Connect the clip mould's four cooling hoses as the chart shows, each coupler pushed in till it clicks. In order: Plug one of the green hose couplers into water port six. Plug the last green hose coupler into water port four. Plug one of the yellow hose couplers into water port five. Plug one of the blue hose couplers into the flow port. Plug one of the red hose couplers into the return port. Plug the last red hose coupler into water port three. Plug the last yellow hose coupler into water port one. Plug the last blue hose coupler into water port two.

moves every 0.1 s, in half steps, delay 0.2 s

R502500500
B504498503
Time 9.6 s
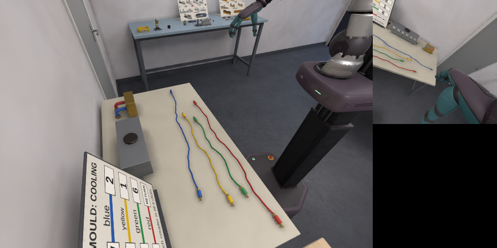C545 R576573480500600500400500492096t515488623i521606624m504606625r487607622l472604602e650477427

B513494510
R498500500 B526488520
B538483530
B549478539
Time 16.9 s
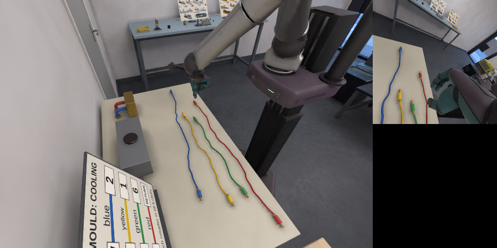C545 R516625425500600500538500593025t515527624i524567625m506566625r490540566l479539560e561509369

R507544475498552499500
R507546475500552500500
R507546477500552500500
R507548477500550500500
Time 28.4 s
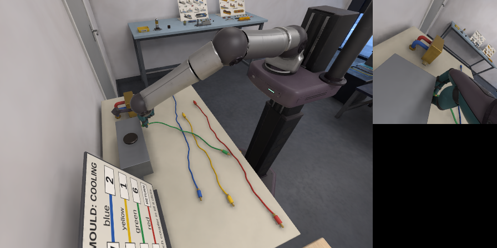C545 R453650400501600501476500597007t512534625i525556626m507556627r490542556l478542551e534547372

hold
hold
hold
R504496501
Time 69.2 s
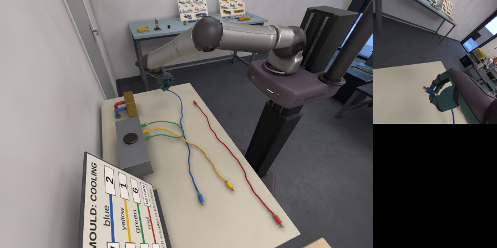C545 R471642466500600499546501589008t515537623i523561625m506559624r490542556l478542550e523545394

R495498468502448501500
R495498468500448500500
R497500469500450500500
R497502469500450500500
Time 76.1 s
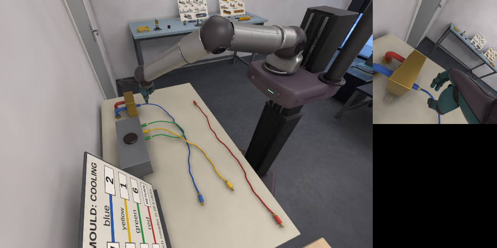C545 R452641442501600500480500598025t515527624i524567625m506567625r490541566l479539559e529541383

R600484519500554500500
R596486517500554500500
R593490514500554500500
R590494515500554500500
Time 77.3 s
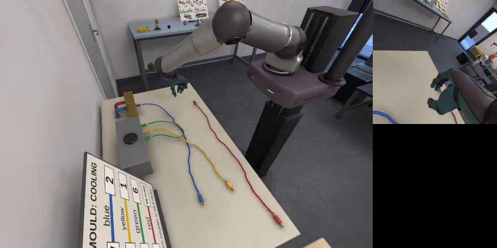C545 R494638449500600500560500580025t515527624i524567625m506567625r490541566l479539559e535534378

R579512513500552500500
R575516511498552499500
R573520511498550499500e486510514
R565526510498544499500e484516515
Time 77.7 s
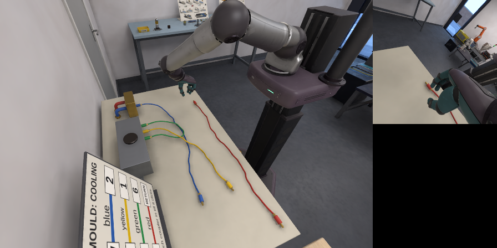C545 R506639450499600500580500560025t515527624i524567625m506567625r490541566l479539559e534534380

R555530508500538500500e485518511
R542536508500528500500
R530538505500518500500
R518530503500510500500
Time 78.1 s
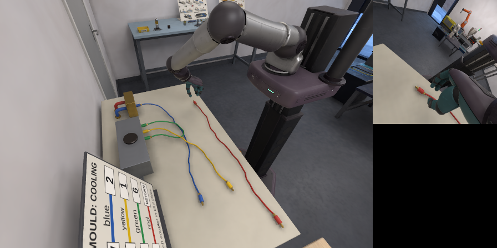C545 R516643451500600500592500540025t515527624i524567625m506567625r490541566l479539559e531537382

hold
hold
hold
hold
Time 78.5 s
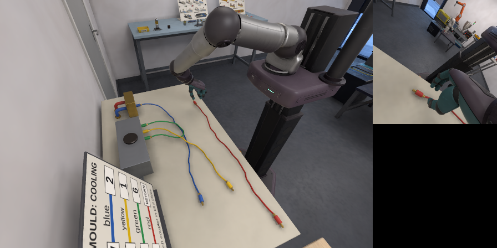C545 R519648452500600500594500534025t515527624i524567625m506567625r490541566l479539559e530539383

R499512508
R496526516500498500500
R493542519500496500500
R493550519498494499500
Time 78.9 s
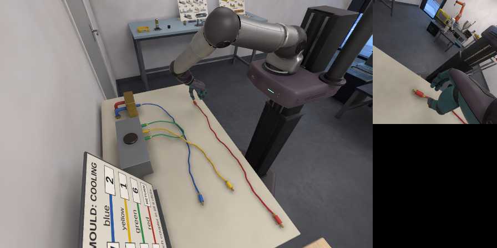C545 R518649452500600500594500534025t515527624i524567625m506567625r490541566l479539559e529540384

R495550513
R498546510
R500538504500498500500
R501530503
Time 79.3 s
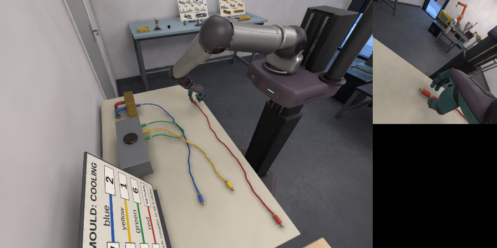C545 R517657455500600499593500536025t515527624i524567625m506567625r490541566l479539559e526546387

hold
hold
hold
Rt500503500i500498500m500498500
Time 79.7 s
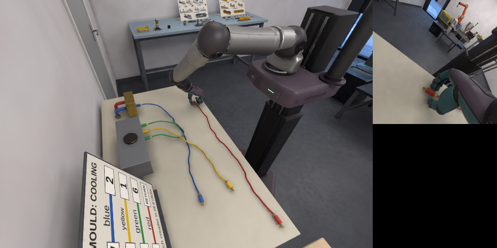C545 R517660455500600500593500537025t515527624i524567625m506567625r490541566l479539559e525548387

Rt501509498i499496499m500495498r500500498l500501498
Rt501515496i499493498m500493497r500500497l501500497
Rt501514496i499493498m500493497l501500497
Rt501513496i499493498m500494498r500500497l501501498
R502498501i499492498r500500497l500500498
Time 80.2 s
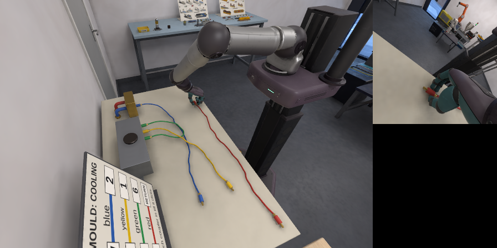C545 R517661455500600500593500537011t516536622i523563624m506561623r490541564l479539557e525549387

R500486500t502512496i499492498m499494499l500500498
R494468500i499492498r500500497l500500498
R480450501500498500500t502513495i499492498m500493498l500501498
R467438502500494500500t502514495i499491498r500501497l500501498
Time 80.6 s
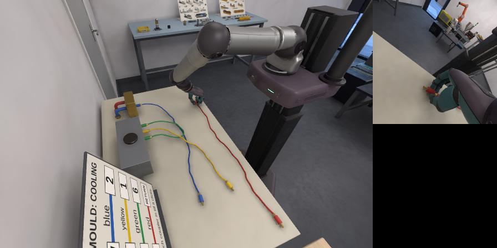C545 R517660455500600500593500537008t516537622i523562624m506560623r490540561l479539555e526548387

R449436504500482500500m500493497l500501498
R436440505500470500500t501515495i499491497
R427452506500458500500i499491497m499492497r499501498l500501499
R424462507500452500500
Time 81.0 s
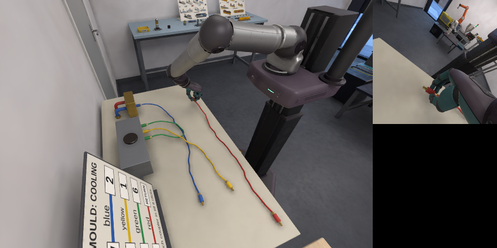C545 R512651455500600500591500541008t516537622i523561625m506559624r490541557l479541552e527543386

R426472508500450500500
R428476509500448500500
R433482508500448500500t502516494i498490497r500501500
R436484510500448500500
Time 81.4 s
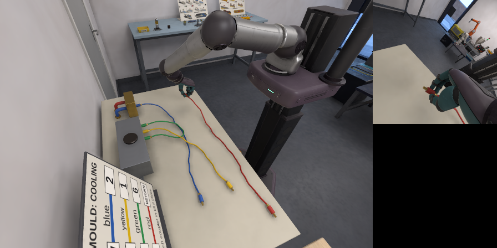C545 R500645456500600500578500562008t515537623i524561625m506559624r490542556l478542551e528541385

R440488511499448502500
R440490511501448503500
R442494512501448503500
R444496511502448501500
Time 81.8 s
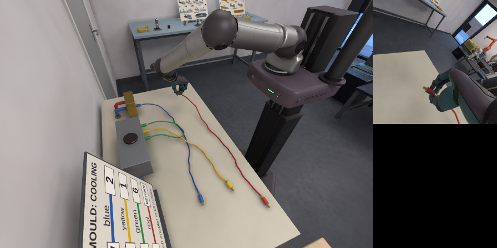C545 R490643458501600499558500581008t515537623i523561625m506559624r490543556l478542551e529540384

R448496512500448500500
R448496512500448500500
R450498513500448500500
R450500513499448502500
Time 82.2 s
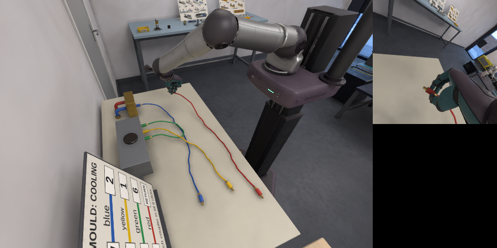C545 R481643459501600500534500594008t515537623i523561625m506559624r490543556l478542551e529540385

R452500514499448502500
R453500516499448502500
R456502515499450502500
R458504514500452500500
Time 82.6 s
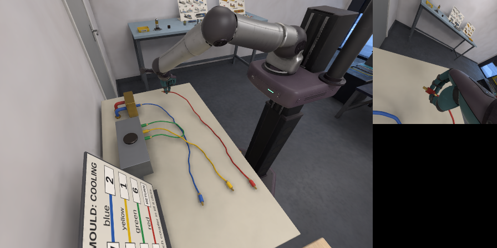C545 R473643461501600500507500600008t515537623i523561625m506558624r490543556l478542551e528538388

R461504513502458501500
R464506510502464501500
R465506508501472503500
R468508505499480502500
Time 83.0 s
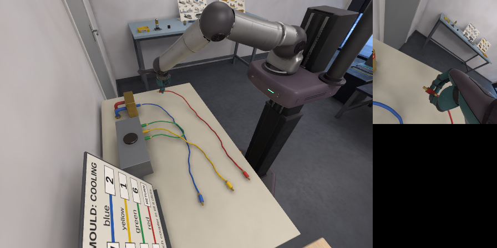C545 R466643463501600500482500598008t515537623i523561625m506558624r490543556l478542551e527537392

R478508502
hold
hold
hold
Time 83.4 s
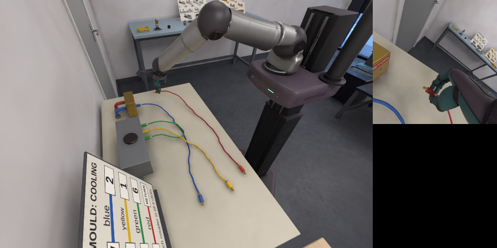C545 R461645464500600500472500596008t515537623i523561625m506558624r490543556l478542551e525537394

R502498501
hold
R500498500
R487500495
R474502490500498500500
R458508482501496498500
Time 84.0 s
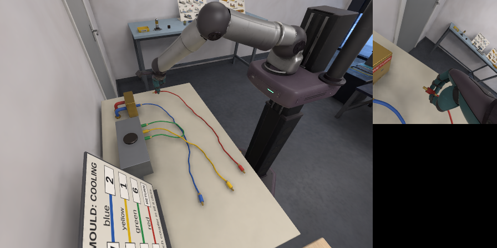C545 R461645464500600500471500596008t515537623i523561625m506558624r490543556l478542551e525538395

R445512477
R434518471501496498500
R429520468501496498500
R430518471
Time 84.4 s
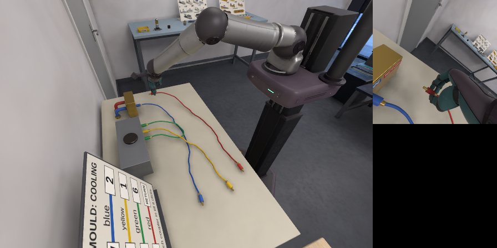C545 R453647460501600500470500595008t515537623i523561625m506558624r490543556l478542551e524543395

R435512473
R445508477
R454504480
R463500486
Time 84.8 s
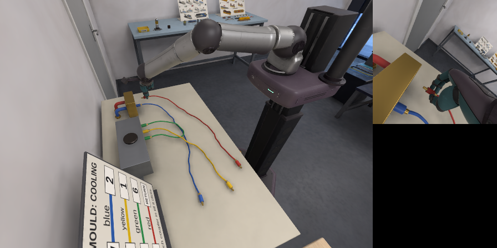C545 R442649456502600501468500595008t515537623i523561625m506558624r490543556l478542551e521551398

R470500489
R476498491
R481500493
R483498494
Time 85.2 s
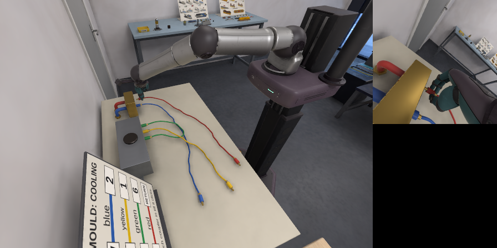C545 R437650454502600501468500595008t515537623i523561625m506558624r490543556l478542551e520555400

R487498495
R493498495499498502500
R497498497
hold
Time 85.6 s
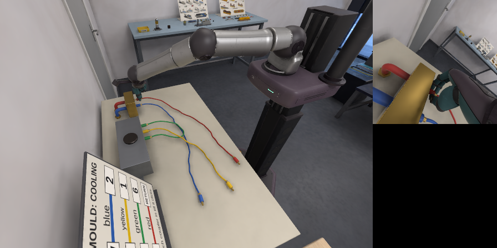C545 R435650453502600501468500595007t515537623i523560625m506558624r490543556l478542551e519557401

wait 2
R492496493
R485496488
R480496484499498502500
R477496481499498504500
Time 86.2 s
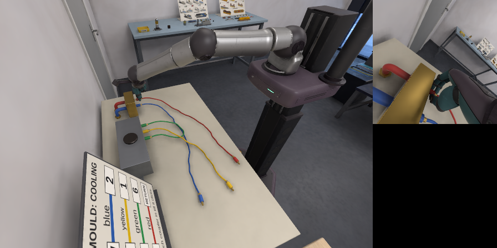C545 R434650453502600500468500595007t515537623i523561625m506558624r490543556l478542551e519557401

R477496481
R476494478
hold
R481496482
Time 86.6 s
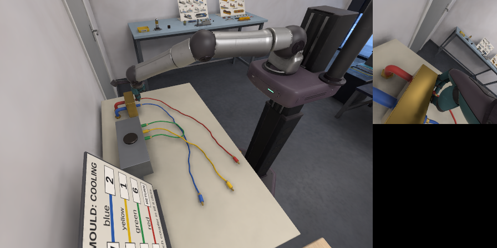C545 R433650452501600501468500595007t513537623i523561625m505559624r490543556l478542551e519559402

R492498493
R504498501499498502500
R509498505500498500500
R514498509501500498500
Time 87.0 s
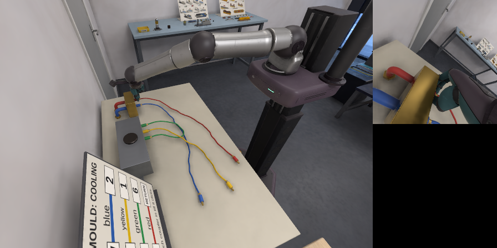C545 R432650452501600501468500595007t513537623i523561625m505559624r490543556l478542551e519559402

hold
hold
Rt502515495m500492497
R509500505t502517494
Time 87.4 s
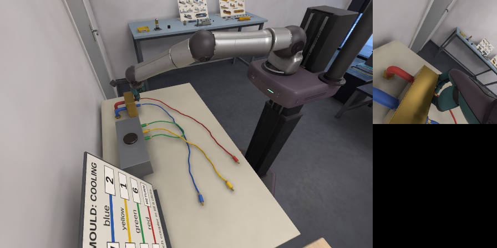C545 R432650452501600501468500595007t515537623i523561625m506559624r490543556l478542551e519558402

Ri499489497m500492497
hold
R507500505
R504500501t500511496i498494497m499496498r500500502l500499501
R501498498500500500500t499500499i499501499m499504500r500498506l501497503
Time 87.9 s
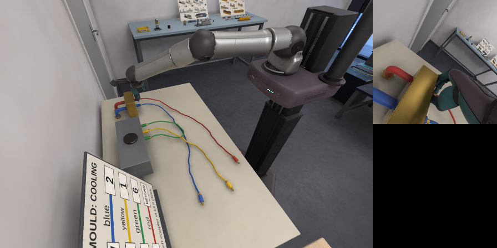C545 R433649452501600501468500595007t517537623i525560626m507558624r490543556l478542551e519557402

R499498497t498491501i500506500m500509501r500498505l501498507
R503496499t499490501i500506500m500509501r500498507
R513488501t499491501i500505500l500500504
R528478500t500496500i500502500m500502500r500500502
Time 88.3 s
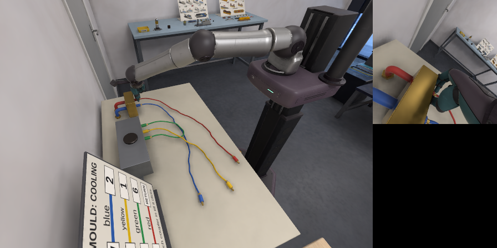C545 R433649452501600501468500595020t515530624i524565625m506565625r490540563l479539557e519558402

R549468491500498500500t500499500r500500501l500500501
R567462481500494500500
R586462464500486500500t500501500r500500501
R601464449500478500500
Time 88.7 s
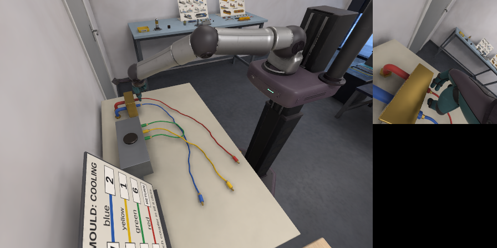C545 R438646451501600501467500594026t515526624i524567625m506567625r490540565l478539559e521551397

R616468433500468500500
R624472423500462500500
R628478416500456500500
R628482412500454500500
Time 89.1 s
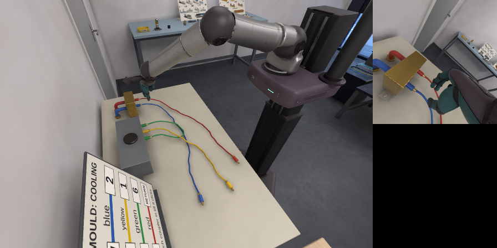C545 R454641442500600501454499589025t515527624i524567625m506567625r490540566l478539559e530535385

R627486409501450498500
R626488407499450497500
R626490407499448497500
R624492406498448499500
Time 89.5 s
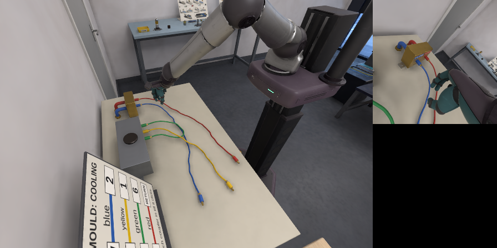C545 R473638428500600501433499574025t515527624i524567625m506567625r490540566l478539559e543522375

R624494406498446499500
R622496405498446499500
R619498406498446499500
R617500406500446500500
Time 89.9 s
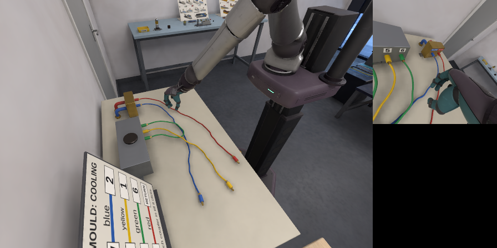C545 R491637413500600501415500552025t515527624i524567625m506567625r490540566l478539559e556514369

R617500408500448500500
R617502408498448499500
R614502409498448499500
R614504409498446499500e589496463
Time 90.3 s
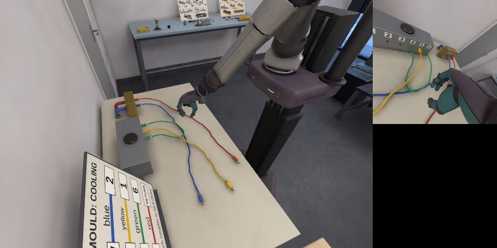C545 R509637398500600501404499526025t515527624i524567625m506567625r490540566l478539559e569510362

R612506408498446499500e594502461
R612508408498446499500
R612512410498446499500
R609514411498446499500
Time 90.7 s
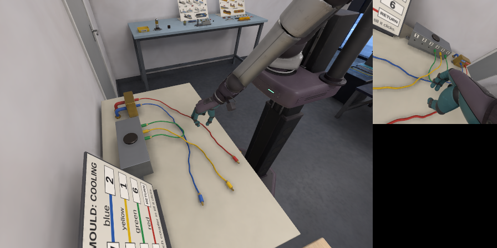C545 R526638384500600501400500498025t515527624i524567625m506567625r490540566l478539559e584510356

R606518414498448499500
R600520418498450499500
R590526427498456499500e580524477
R577530438500462500500e569530477
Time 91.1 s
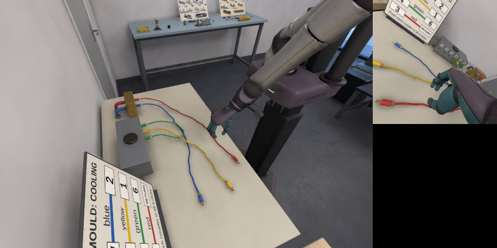C545 R543641370500600500404500470025t515527624i524567625m506567625r490540566l478539559e598512352

R558534454500472500500e552538475
R541536466500482500500e535538477
R524528483e520532482
Re511518489
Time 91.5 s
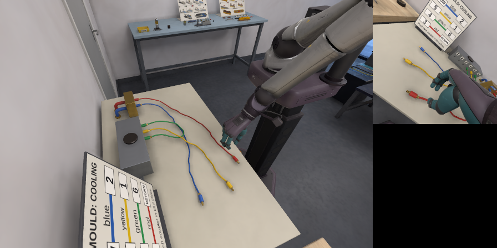C545 R553646361499600500411500454025t515527624i524567625m506567625r490540566l478539559e607517349

hold
hold
hold
R503512497
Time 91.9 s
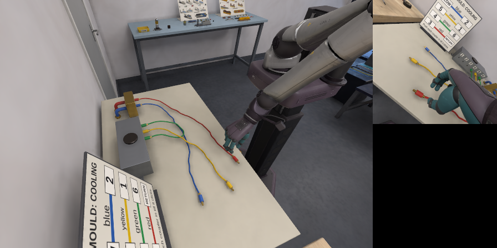C545 R555648360500600500412500453025t515527624i524567625m506567625r490540566l478539559e608519347

R507526492
R511542487499500497500
R513550488e512556475
R509550493e510558474
R506546496e511556476
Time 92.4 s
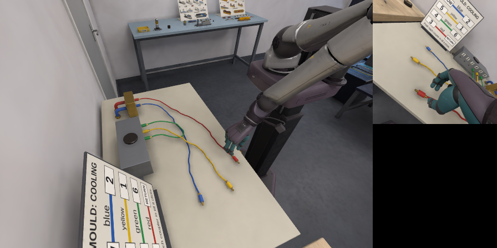C545 R556652358500600500412500453025t515527624i524567625m506567625r490540566l478539559e609525345

R504538500e505546481
R502530501e503536486
R501518503e501522492
Re501512496
